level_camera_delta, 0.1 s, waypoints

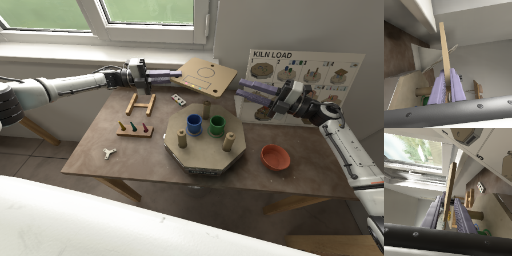R 176 320 421, -86 0 50, 0 100 0, 32. L -51 321 492, 100 2 10, 2 -100 0, 11. Base. Camera 524, 0 80 60, 100 0 0

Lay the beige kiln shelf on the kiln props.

R499500500500500499500 L500498499500500497489 B500500500
